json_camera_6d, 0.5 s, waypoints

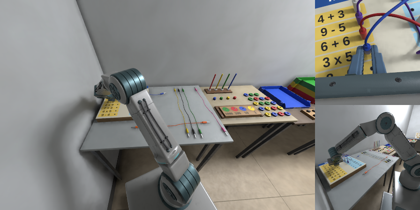R -312 -64 829, 6 7 100, 100 7 -7, 13. Base. Head -23 43. Camera 588, 0 -73 -68
{"arm": {"position": [-0.312, -0.064, 0.829], "rotation": [0.071, -0.996, 0.061, 0.996, 0.067, -0.067], "gripper": 0.013}, "base": [0.000, 0.000, 0.000], "head": [-0.406, 0.749]}

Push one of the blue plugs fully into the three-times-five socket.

{"arm": {"position": [-0.312, -0.049, 0.843], "rotation": [0.069, -0.993, 0.092, 0.995, 0.063, -0.072], "gripper": 0.000}, "base": [0.000, 0.000, 0.001], "head": [-0.406, 0.749]}
